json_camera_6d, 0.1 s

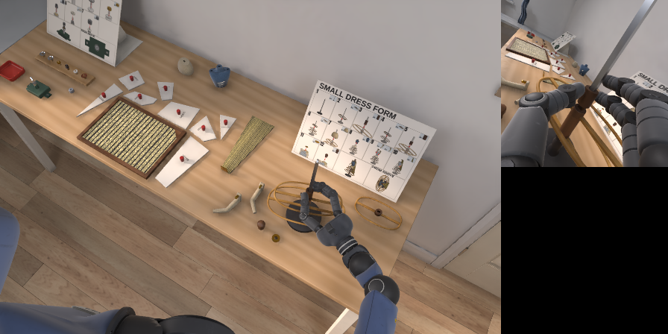R 180 89 1290, -52 -72 46, 77 -62 -12, 20, tips 0 -11 176, 15 37 179, -15 27 181. Base. Camera 2087, 0 -53 -85
{"arm": {"position": [0.180, 0.089, 1.290], "rotation": [-0.372, -0.291, -0.881, 0.772, -0.625, -0.119], "gripper": 0.020, "thumb": [0.000, -0.011, 0.176], "index": [0.015, 0.037, 0.179], "middle": [-0.015, 0.027, 0.181]}, "base": [0.000, 0.000, 0.000]}

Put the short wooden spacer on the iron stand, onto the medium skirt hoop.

{"arm": {"position": [0.180, 0.094, 1.297], "rotation": [-0.373, -0.293, -0.880, 0.771, -0.625, -0.119], "gripper": 0.008, "thumb": [0.000, -0.014, 0.179], "index": [0.014, 0.035, 0.179], "middle": [-0.015, 0.020, 0.179]}, "base": [0.000, 0.000, 0.000]}
